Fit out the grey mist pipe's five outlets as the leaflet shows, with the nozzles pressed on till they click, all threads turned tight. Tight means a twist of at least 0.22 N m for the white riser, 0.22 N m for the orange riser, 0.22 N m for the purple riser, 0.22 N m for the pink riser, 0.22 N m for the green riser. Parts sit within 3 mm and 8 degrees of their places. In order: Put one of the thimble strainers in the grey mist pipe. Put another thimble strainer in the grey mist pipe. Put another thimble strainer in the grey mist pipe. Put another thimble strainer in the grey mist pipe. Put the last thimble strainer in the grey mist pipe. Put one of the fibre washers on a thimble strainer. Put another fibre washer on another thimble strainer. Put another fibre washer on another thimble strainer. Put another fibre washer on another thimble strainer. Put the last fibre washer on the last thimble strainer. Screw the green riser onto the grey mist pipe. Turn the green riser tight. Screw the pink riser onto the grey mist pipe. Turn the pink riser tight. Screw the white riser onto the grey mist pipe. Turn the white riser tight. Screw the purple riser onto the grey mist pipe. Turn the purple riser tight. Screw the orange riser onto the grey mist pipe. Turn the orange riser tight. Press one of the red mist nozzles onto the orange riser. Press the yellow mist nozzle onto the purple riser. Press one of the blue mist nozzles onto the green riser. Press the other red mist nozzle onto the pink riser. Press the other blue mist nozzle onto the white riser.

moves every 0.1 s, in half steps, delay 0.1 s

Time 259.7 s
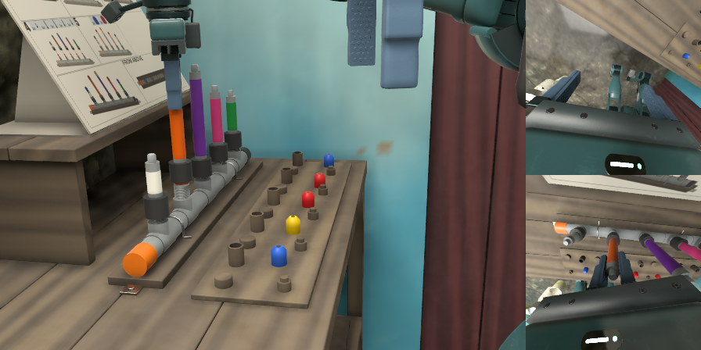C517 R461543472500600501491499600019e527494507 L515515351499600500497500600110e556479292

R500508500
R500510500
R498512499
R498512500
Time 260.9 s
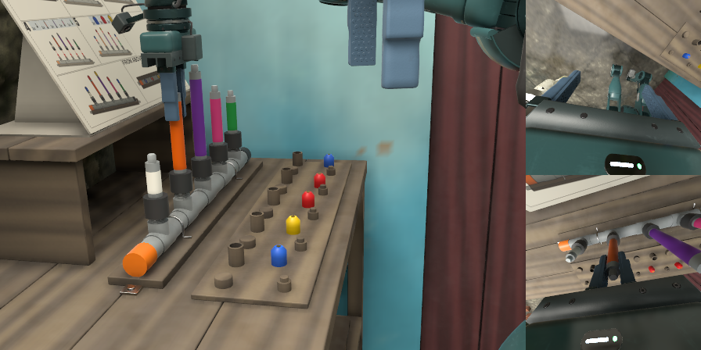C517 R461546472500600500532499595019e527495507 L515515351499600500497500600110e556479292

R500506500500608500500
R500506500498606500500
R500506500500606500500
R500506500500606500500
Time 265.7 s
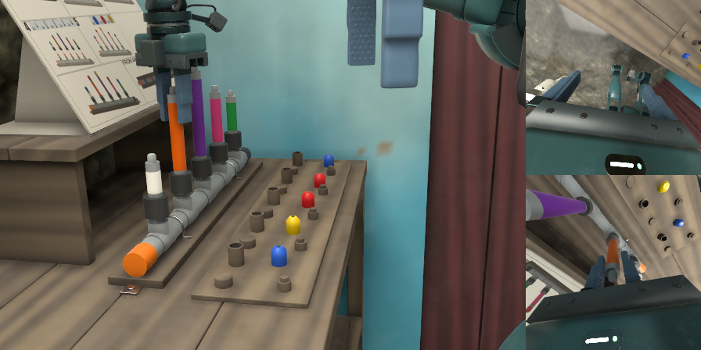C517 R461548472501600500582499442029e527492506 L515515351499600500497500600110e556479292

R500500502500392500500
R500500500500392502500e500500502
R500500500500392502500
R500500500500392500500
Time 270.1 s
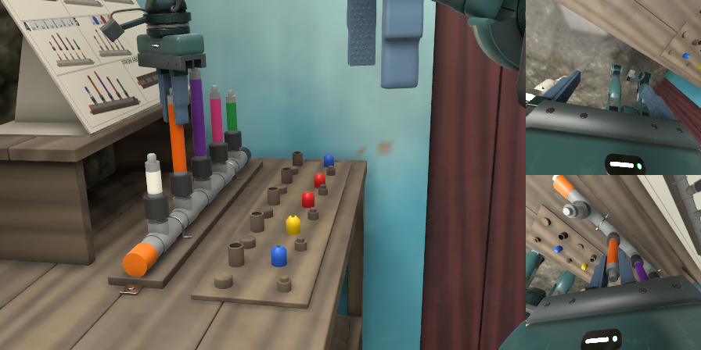C517 R461548472501600500432500574019e528485504 L515515351499600500497500600110e556479292

hold
R500500500500478500510
R500500500500452500500
R500500500500424500500e500502502
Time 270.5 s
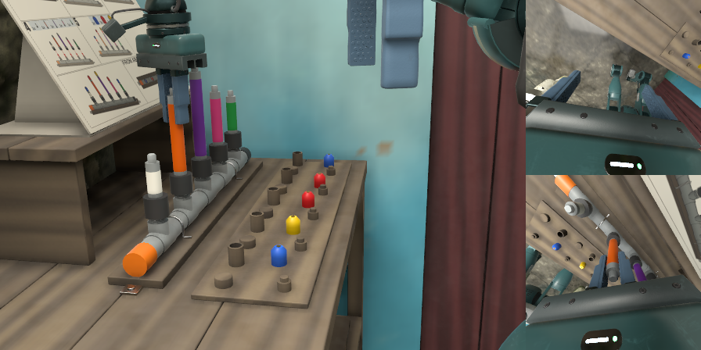C517 R461548472501600500424500565019e528485504 L515515351499600500497500600110e556479292

R500500500500402500500
R500500500500392500500
R500502500500390500500
R500500500500392500500
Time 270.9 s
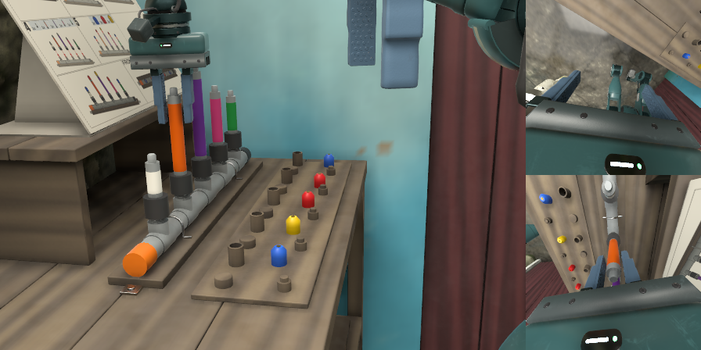C517 R461548472501600500400501498029e528486504 L515515351499600500497500600110e556479292

R500500500500392500500
R498500500500392500500
R500500500500390500500e500504502
R500500500500390500500
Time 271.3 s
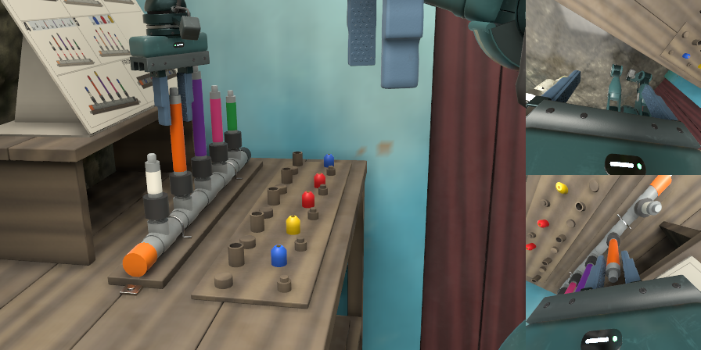C517 R461548472501600501434501425029e528489505 L515515351499600500497500600110e556479292

R500500500500390500500
R500500500500390500500
R500500498498392500500
R502500500500392500500
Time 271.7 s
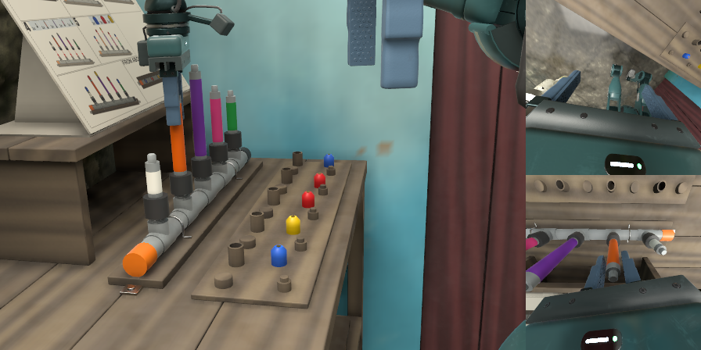C517 R461548472500600501501501400029e528491506 L515515351499600500497500600110e556479292

R500500502500392500500e500502502
R500500500500392500500
R500500500500390500500
R500500500500390500500
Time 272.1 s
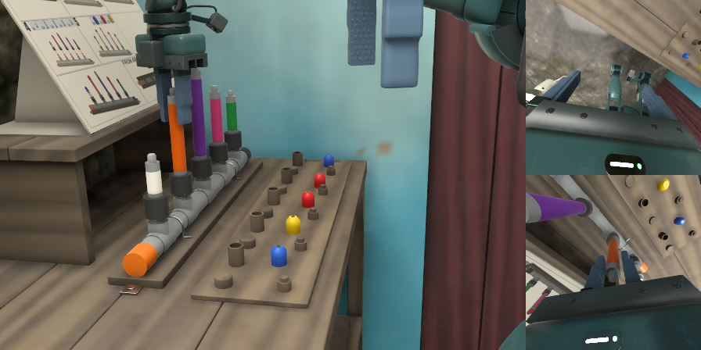C517 R461548472501600500580500441029e527492506 L515515351499600500497500600110e556479292

R500500500500390500500
R500500500500392500500
R500500500500392500500
R500500500500392500500e502500501
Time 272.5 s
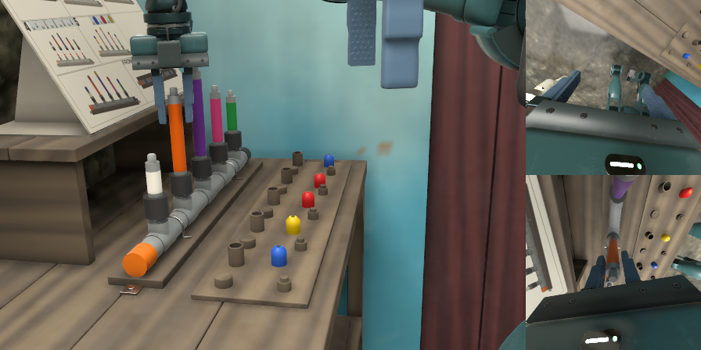C517 R461548472500600500600499509029e527494507 L515515351499600500497500600110e556479292

R500500500500390500500
R500500500500390500500
R500502500500392500500
R498500500500392500500
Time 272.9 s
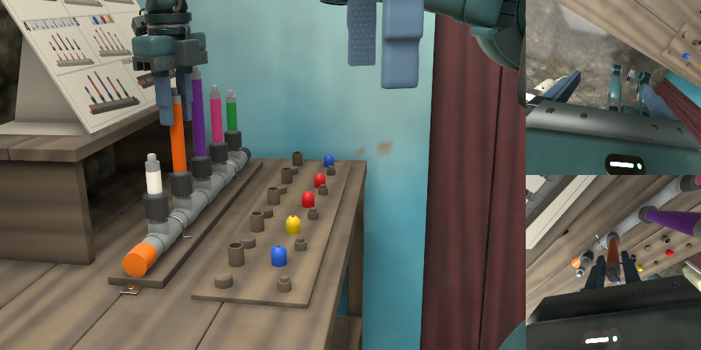C517 R461548472500600500552500586029e527495507 L515515351499600500497500600110e556479292

R500500500500394500500
R500500500500414500500
R500500500500442500471
R500500500500486500500
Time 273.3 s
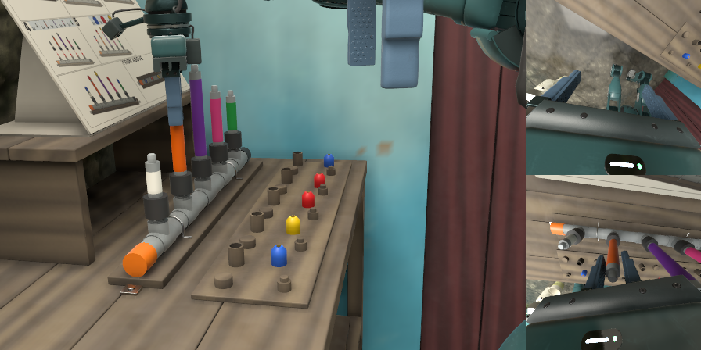C517 R461548472500600500485500599029e527497507 L515515351499600500497500600110e556479292

R500500500500530500500e500492498
R500500500500568500500
R500500500500594500500
R500500500500604500500
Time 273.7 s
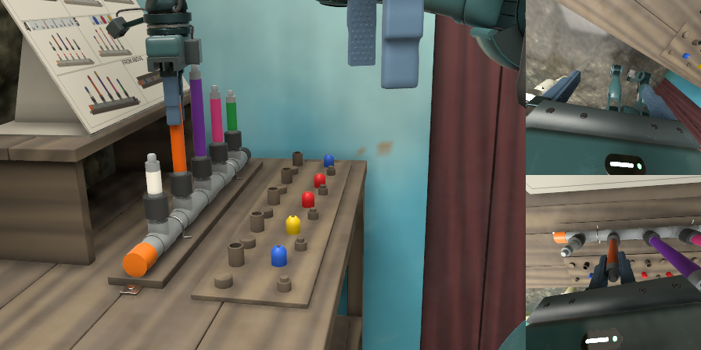C517 R461548472500600500515500599019e527496507 L515515351499600500497500600110e556479292

R500500500500606500500
R500500500500606500500
R500500500500604500500e501488498
R500500500500606498500
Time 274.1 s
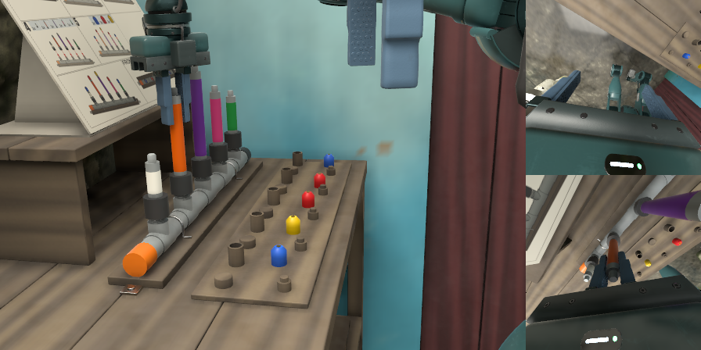C517 R461548472500600500575500566019e527495507 L515515351499600500497500600110e556479292

R500500500500606498500
R500500500500604500500
R502500500500606500500
R500500500498606500500
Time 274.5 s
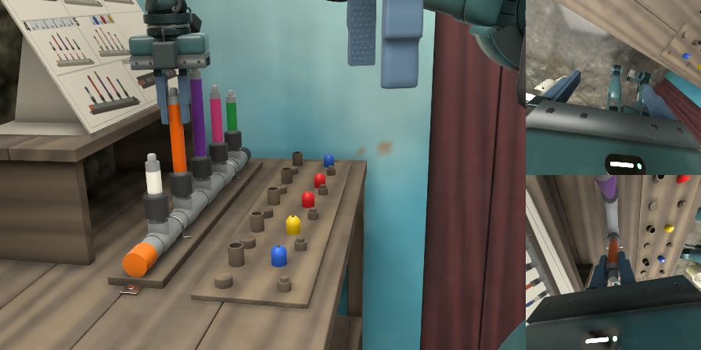C517 R461548472500600501600500492019e527493507 L515515351499600500497500600110e556479292

R500500500498606500500
R500500500498606500500e502490500
R500500500498606500500
R500500500498606500500
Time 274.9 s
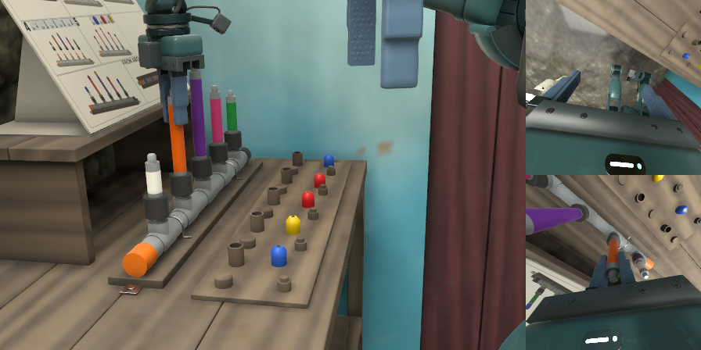C517 R461548472500600501563500423019e527492506 L515515351499600500497500600110e556479292

R500500500500606500500
R500500500500606500500
R500500500500604500500e503486497
R500500500500606500500
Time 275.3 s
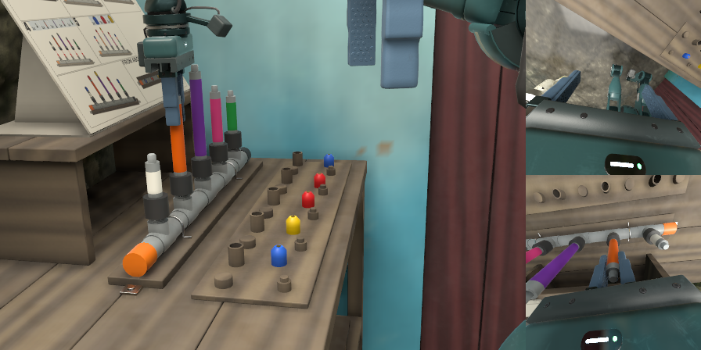C517 R461548472501600501488501401019e527491506 L515515351499600500497500600110e556479292

R500500500500606500500
R500500500500606500500
R500500500500606500500
R500500500500606500500
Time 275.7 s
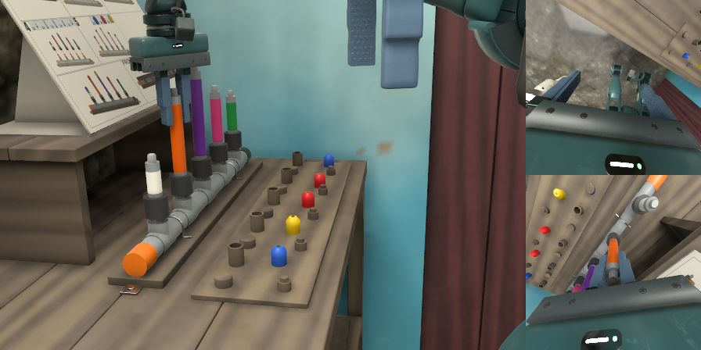C517 R461548472501600500415501448019e528489505 L515515351499600500497500600110e556479292

R500500500500604500500
R500500500500604500500
R500500500500606500500e502484493
R500500500500606500500
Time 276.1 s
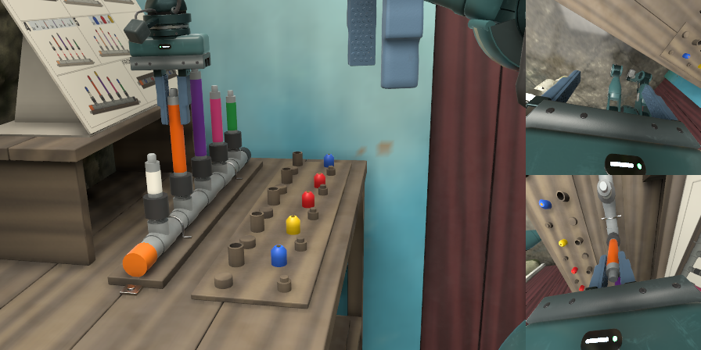C517 R461548472501600500403501524019e528487505 L515515351499600500497500600110e556479292

R500500500500598500500
R500500500500562500500
hold
hold
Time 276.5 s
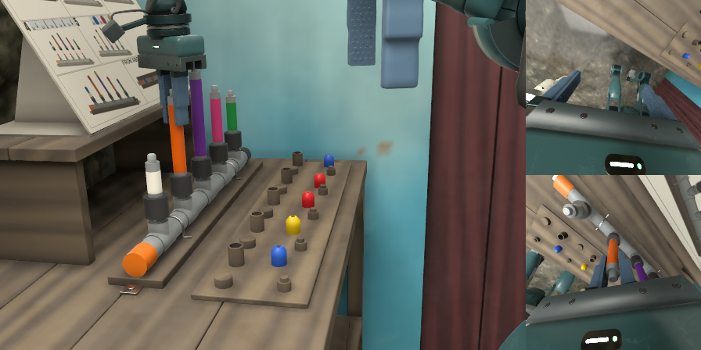C517 R461548472501600500432500573019e528485503 L515515351499600500497500600110e556479292

R500500500500500500500
R500500500500500500510
hold
hold
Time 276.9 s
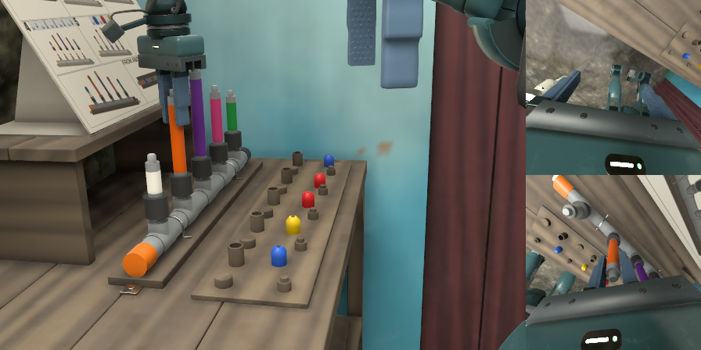C517 R461548472501600500432500573023e528485503 L515515351499600500497500600110e556479292

hold
R500500500500496500500
R500500500500478500500
R500500500500454500500
R500502500500426500500
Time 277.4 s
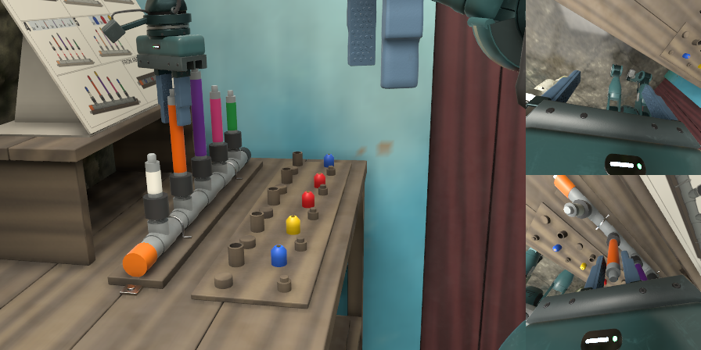C517 R461548472500600500427500568029e528485504 L515515351499600500497500600110e556479292

R500502500500404500500
R500500500500394500500
R500498500500392500500
R500500500500392500500
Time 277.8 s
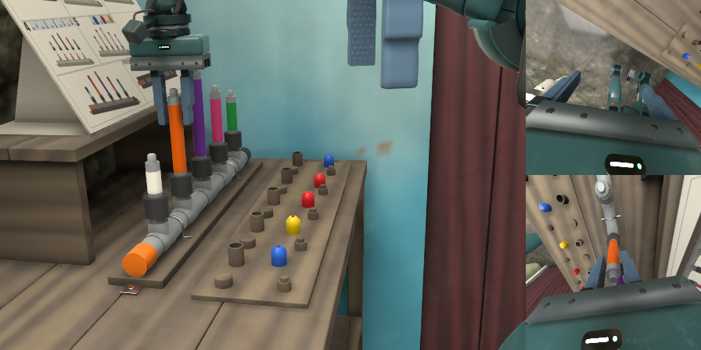C517 R461548472501600500400501507029e528487505 L515515351499600500497500600110e556479292

R500500500500392500500e500504502
R500500500500392502500
R500500498500390502500
R500500500500392500500
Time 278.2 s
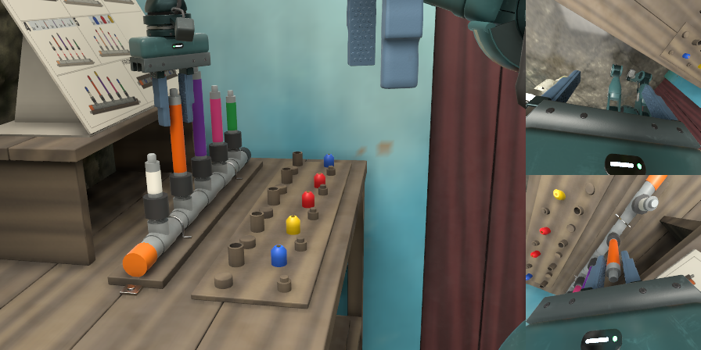C517 R461548472500600500427500432029e528489505 L515515351499600500497500600110e556479292

R500500500500392500500
R500500500500390500500
R500500500500390500500e500504502
R500500500500392500500
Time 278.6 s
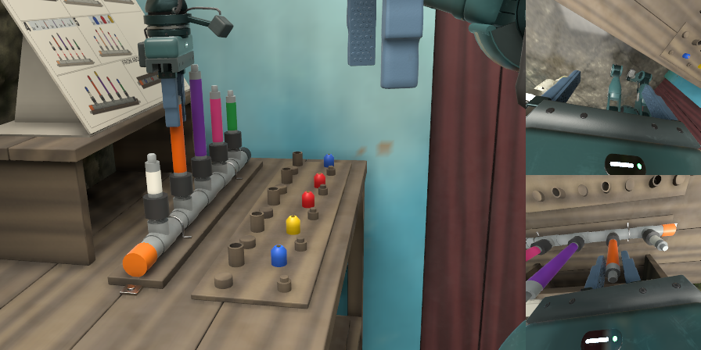C517 R461548472500600500501500400029e528491506 L515515351499600500497500600110e556479292

R500500502500392500500
R500500502500392500500
R500500500500392500500
R500500500500390500500
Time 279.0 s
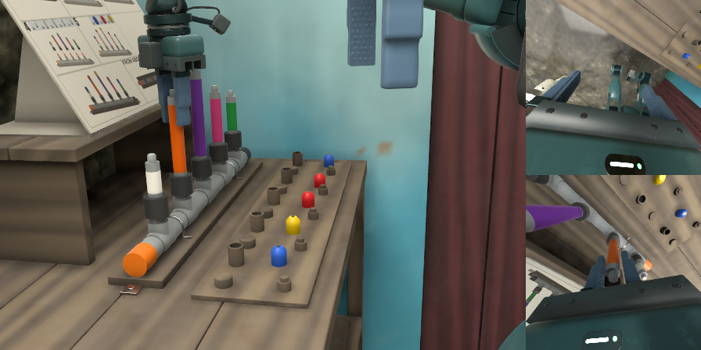C517 R461548472500600500574500433029e527493507 L515515351499600500497500600110e556479292

R500500500500392500500e502500501
R500500500500392500500
R500500500500390500500
R500500500500390500500
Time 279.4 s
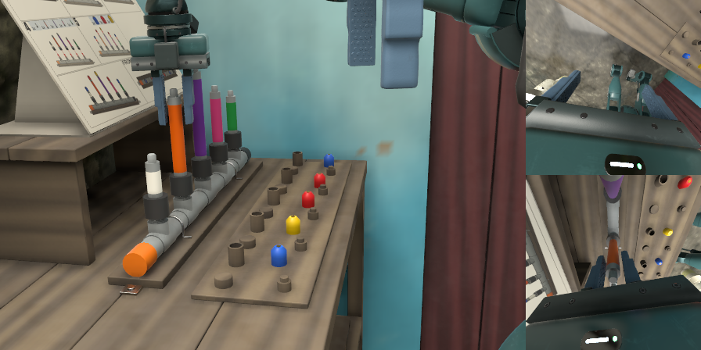C517 R461548472500600500600499509029e527494507 L515515351499600500497500600110e556479292

R500500500500392500500
R500500500500392500500
R500500500500392500500
R500500500500392500500e500500500
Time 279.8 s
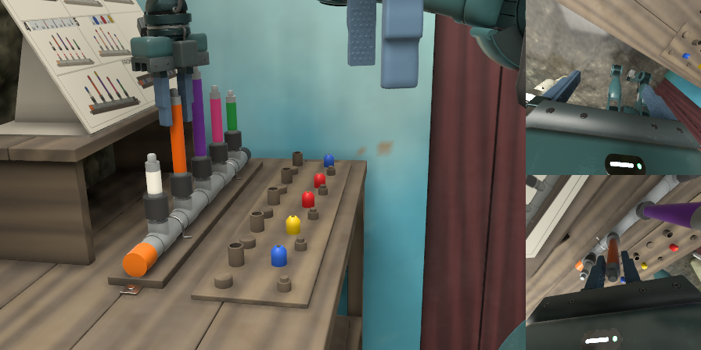C517 R461548472501600500561499580029e527496507 L515515351499600500497500600110e556479292

R500500500500396500500
R500500500500414500500
R500502500500438500500
R498500500500468500500
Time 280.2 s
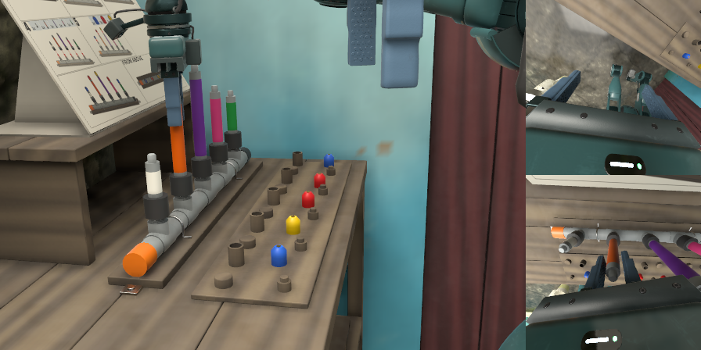C517 R461548472501600500490500599029e527496507 L515515351499600500497500600110e556479292

R500500500
hold
R500500500500500500471
hold
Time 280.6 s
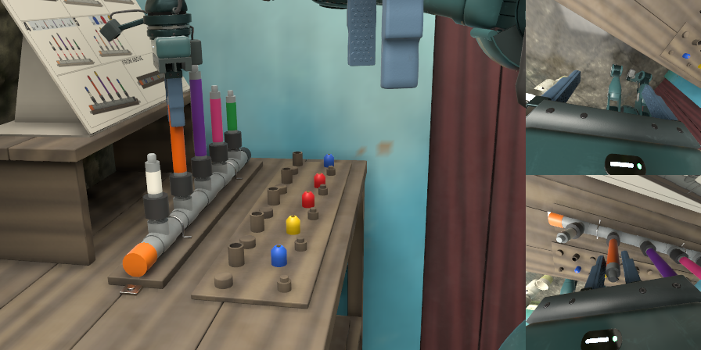C517 R461549472501600500476500597029e527497507 L515515351499600500497500600110e556479292

hold
hold
R500500500500508500500
R500500500500546500500
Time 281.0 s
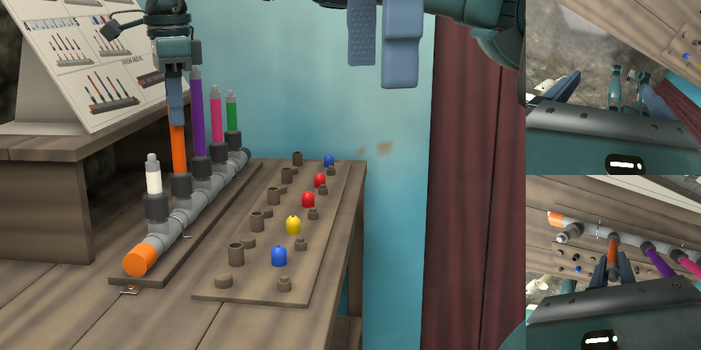C517 R461548472501600500476500597019e527497507 L515515351499600500497500600110e556479292

R500500500500588500500
R500500500500606500500
R500500500500608500500e502490500
R500500500500608500500
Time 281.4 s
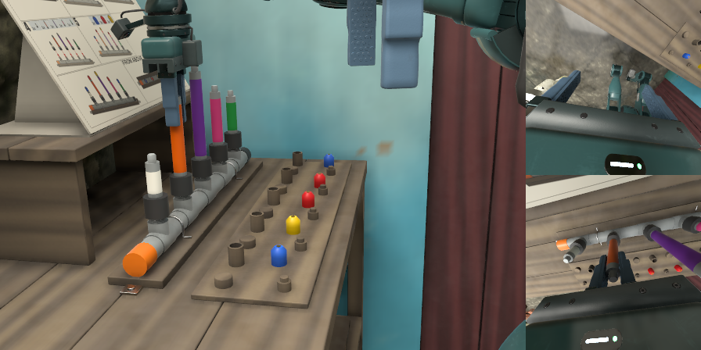C517 R461549472501600500530500596019e527496507 L515515351499600500497500600110e556479292

R500500500500608500500
R500500500500608500500
R500500500500604500500
R500500502500588500500
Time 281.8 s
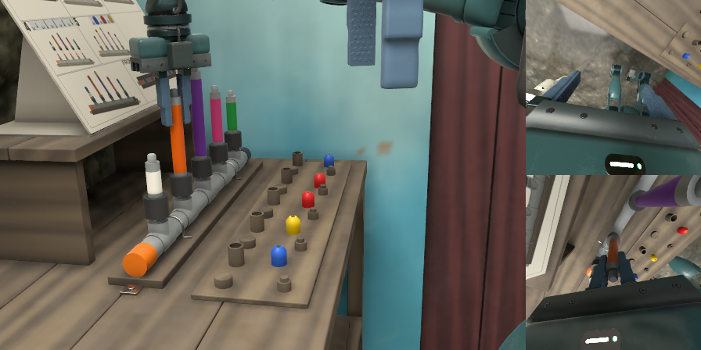C517 R461549472500600500590500543019e527495507 L515515351499600500497500600110e556479292

R500500502500568500500e500492498
R500500500500550500500
R500500500500536500500
R502500500500520500500
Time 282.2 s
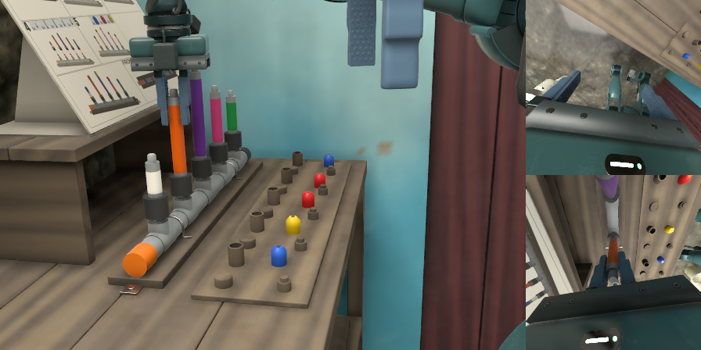C517 R461549472500600500600500491019e527494507 L515515351499600500497500600110e556479292

hold
hold
R500500502500532500500
R500500500500558500500
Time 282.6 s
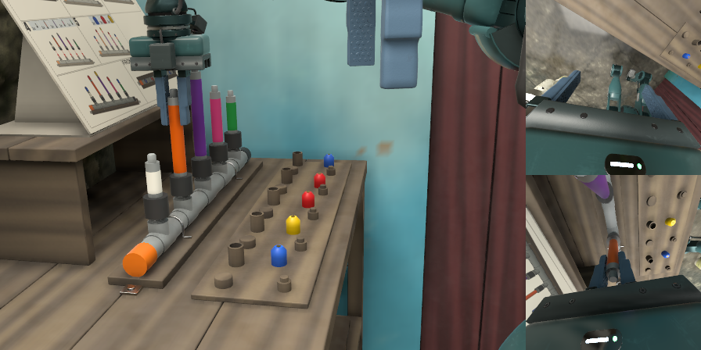C517 R461549472500600500598500482019e527494507 L515515351499600500497500600110e556479292

R502500500500544500500
hold
hold
hold
